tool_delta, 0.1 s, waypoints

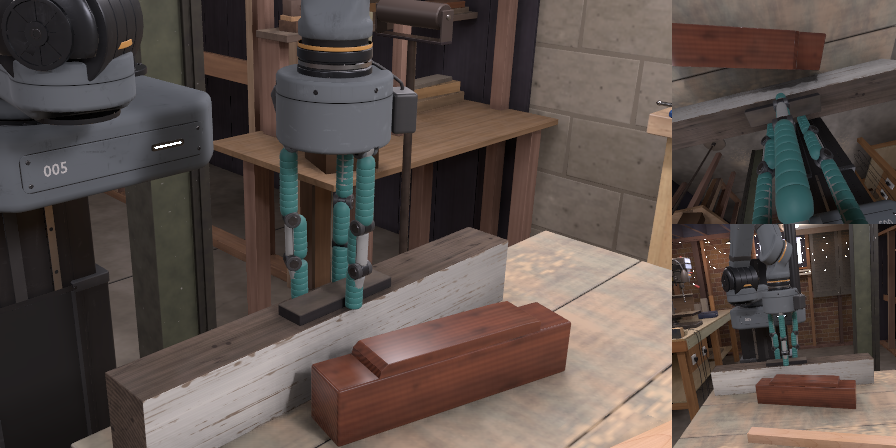R -1 327 687, -1 100 0, -28 0 -96, 44. Camera 418, 0 36 93, 100 -1 0

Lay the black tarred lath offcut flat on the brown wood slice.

R500500498501501500491
